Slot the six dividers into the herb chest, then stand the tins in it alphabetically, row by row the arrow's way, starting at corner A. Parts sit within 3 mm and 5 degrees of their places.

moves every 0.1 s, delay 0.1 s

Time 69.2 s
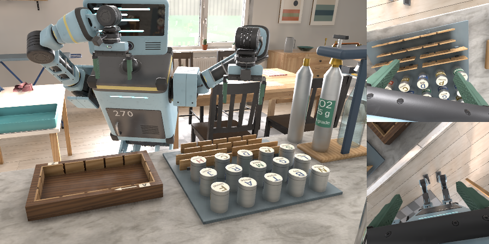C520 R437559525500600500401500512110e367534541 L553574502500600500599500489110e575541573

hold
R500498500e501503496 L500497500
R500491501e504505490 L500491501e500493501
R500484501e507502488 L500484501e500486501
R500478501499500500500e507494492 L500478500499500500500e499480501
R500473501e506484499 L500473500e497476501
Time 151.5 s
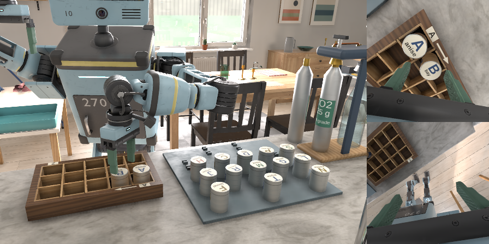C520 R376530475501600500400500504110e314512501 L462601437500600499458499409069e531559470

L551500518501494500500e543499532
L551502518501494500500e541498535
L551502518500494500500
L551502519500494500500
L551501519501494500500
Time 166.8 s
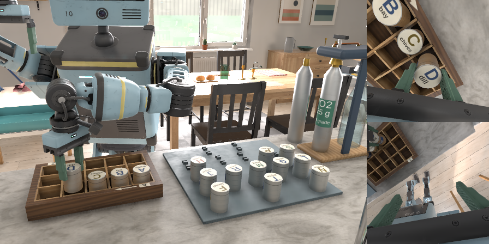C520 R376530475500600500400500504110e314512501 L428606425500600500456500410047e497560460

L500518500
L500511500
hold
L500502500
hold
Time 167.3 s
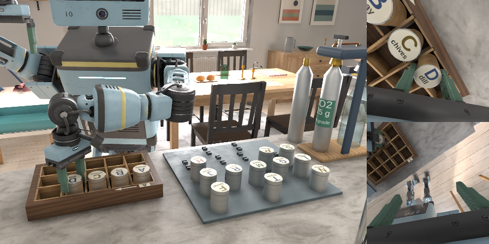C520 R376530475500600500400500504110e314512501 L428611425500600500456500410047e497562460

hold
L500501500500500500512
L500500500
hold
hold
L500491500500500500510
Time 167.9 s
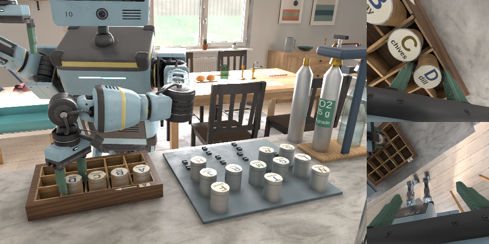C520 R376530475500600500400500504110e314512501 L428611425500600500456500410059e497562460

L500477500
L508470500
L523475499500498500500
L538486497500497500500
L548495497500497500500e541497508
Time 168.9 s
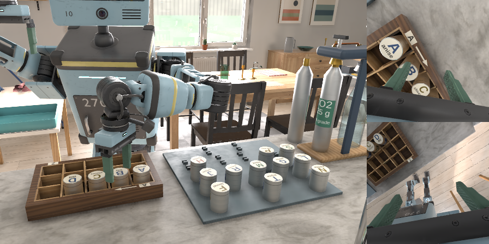C520 R376530475500600500400500504110e314512501 L463600423500600500463500407069e523557466

L551502496500497499500
L551502497500497500500
L552502497500497500500e529499520
L552501497500497500500e526497520
L552501497500497500500e524499520
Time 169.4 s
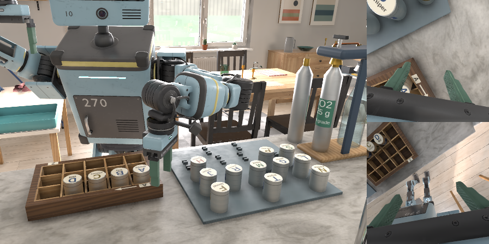C520 R376530475500600500400500504110e314512501 L494601421500600500468500405069e544558478

L551502497500497500500e521500519
L551502497500497499500
L548500497500497499500
L542501498501497500500
L532501498500498500500
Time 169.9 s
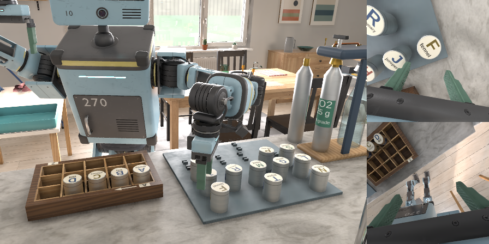C520 R376530475500600500400500504110e314512501 L520601419500600500474500403069e554558487

L521501498
L511500499
hold
L501500500
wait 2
L499506499
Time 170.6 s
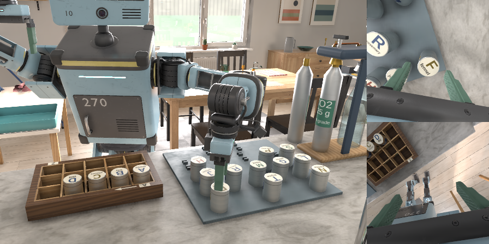C520 R376530475500600500400500504110e314512501 L526602418500600500474500403069e555558489

L499511499500499500500
L500517499
L500520499
L500517500
L500510500
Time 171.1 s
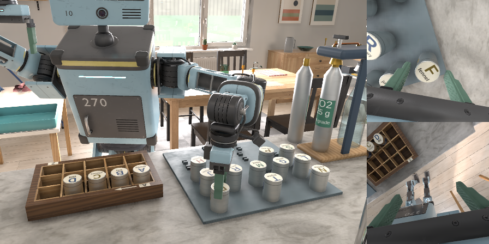C520 R376530475500600500400500504110e314512501 L526610418500600500475500403069e555562489

L500505500
hold
hold
L500500500500500500470
hold
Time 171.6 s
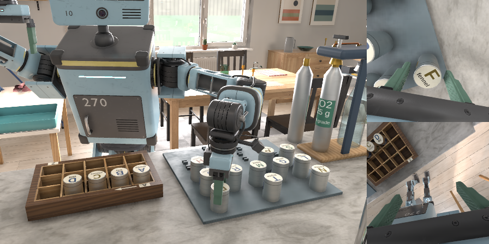C520 R376530475500600500400500504110e314512501 L526611418500600500475500403069e555562489

hold
hold
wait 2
L500498500
L500492500
L499483500e500490499
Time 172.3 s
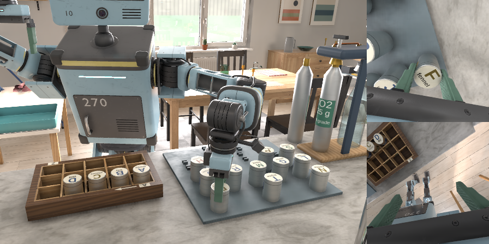C520 R376530475500600500400500504110e314512501 L526611418500600500475500403047e555562489

L497469500500501500500
L493458500500502500500
L480458500500503500500
L466467500500503500500
L456480500500503500500
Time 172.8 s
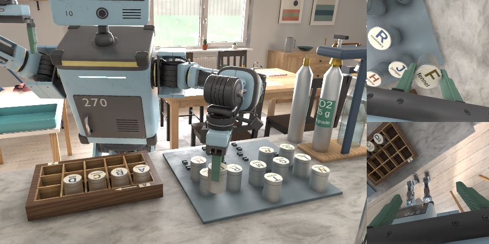C520 R376530475500600500400500504110e314512501 L522595418500600500473500404047e553555487

L450493500501503500500e481494482
L448499500500503500500
L447500501500502500500
L447501501500502500500
L447502501500503500500
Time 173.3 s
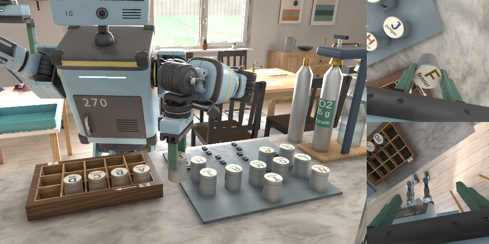C520 R376530475500600500400500504110e314512501 L495589419500600500468500405047e542553477

L448502500e470497481
L448501500500502501500
L448500500500503501500
L447501501500503500500
L447501501500502500500
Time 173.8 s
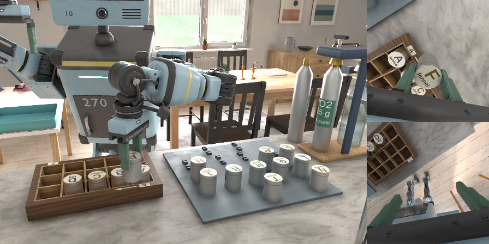C520 R376530475500600500400500504110e314512501 L464590419500600500463500407047e520552465

L448501500500502500500e460496488
L448501500500502500500e458495490
L448500501499503500500e456496492
L447500501499503500500e454497495
L448501500500502501500e454497498
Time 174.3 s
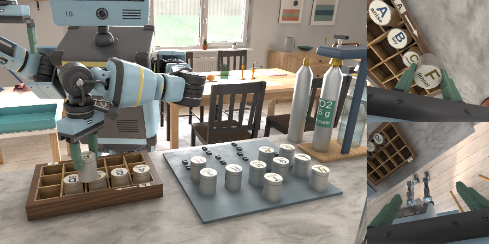C520 R376530475500600500400500504110e314512501 L435591420501600499459500409047e496550460

L454502500500502501500
L462501500500502500500
L473500501
L484500501
L493500500
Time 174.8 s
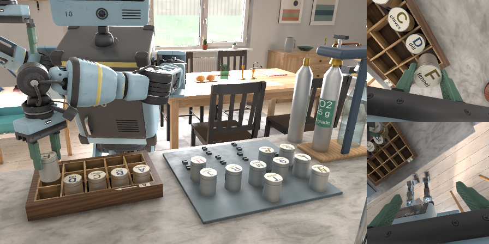C520 R376530475500600500400500504110e314512501 L414591421501600500456500410047e478550461

hold
hold
L501507500499501500500
L501517500
L501528500
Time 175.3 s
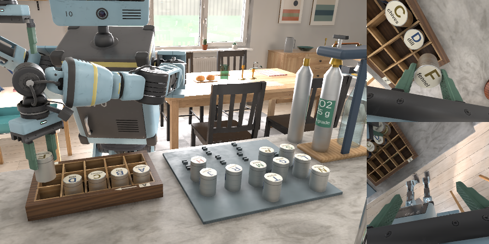C520 R376530475500600500400500504110e314512501 L414593420501600499455499411047e478552461

L501534500
L500533500
L500527500
L500519500e502507500
L500511501
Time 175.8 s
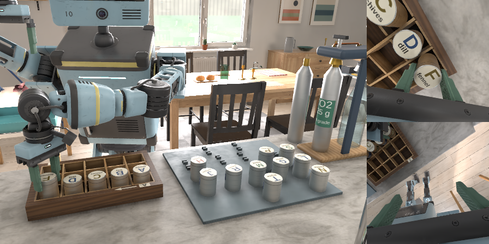C520 R376530475500600500400500504110e314512501 L414608420501600499455499411047e479560461

L500504500
L500501500
hold
hold
L500500500500500500512
hold
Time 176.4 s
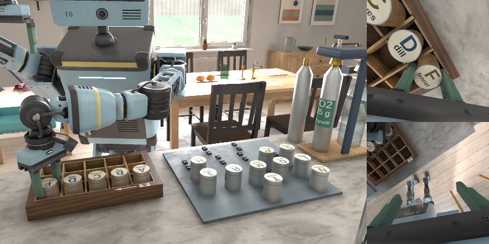C520 R376530475500600500400500504110e314512501 L414611420501600499455499411047e479560461

hold
hold
L500491500500500500510
L500476500
L509470502
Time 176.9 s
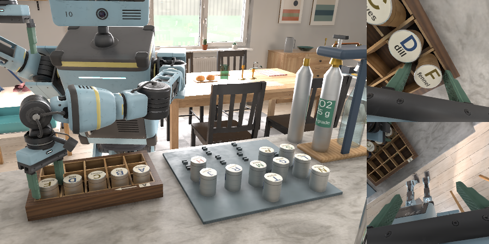C520 R376530475500600500400500504110e314512501 L414610420501600499455499411069e479560461

L524475506
L540484508
L550494510e554498501
L554500512e557500505
L554501513
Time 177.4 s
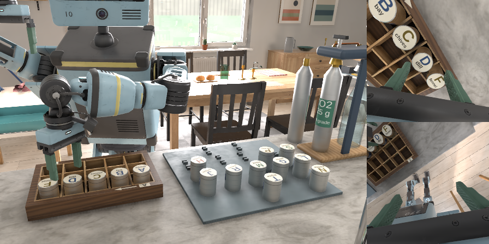C520 R376530475500600500400500504110e314512501 L429599424500600498455499411069e496555460

L554501513
L555502513
L555501512
L554501512e548500523
L554501513500501500500e546499526
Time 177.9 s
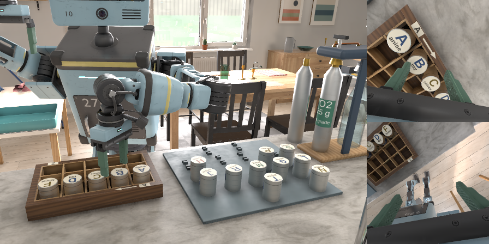C520 R376530475500600500400500504110e314512501 L462600431500600499455499411069e531557470

L554501513e544501529
L554501512e539501530
L554501512e537500533
L554501512
L554501513
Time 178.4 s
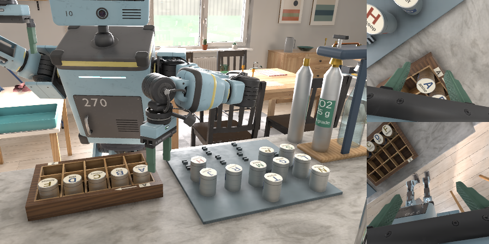C520 R376530475500600500400500504110e314512501 L489600437500600499454499411069e549558483

L554501513
L554501512
L554501512
L554500512
L554500512
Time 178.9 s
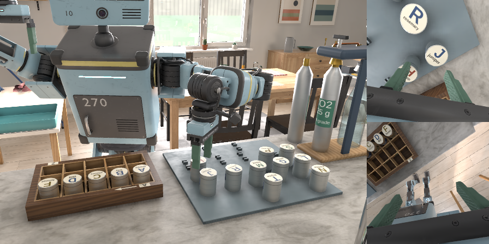C520 R376530475500600500400500504110e314512501 L521601444499600499454499411069e567558508

L554501512501500499500
L554501512
L554501512
L554501513
L554501513
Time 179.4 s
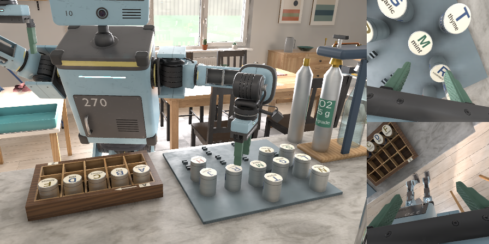C520 R376530475500600500400500504110e314512501 L551601450500600500454500411069e573557525

L551501512
L546500510
L535500507
L523501505
L512501503
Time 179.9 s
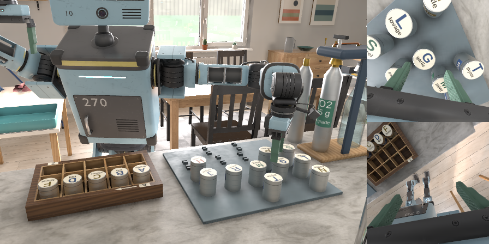C520 R376530475500600500400500504110e314512501 L574602455500600500454500411069e574556531

L505500501
hold
hold
L499505500500501500500
L498511500500502500500
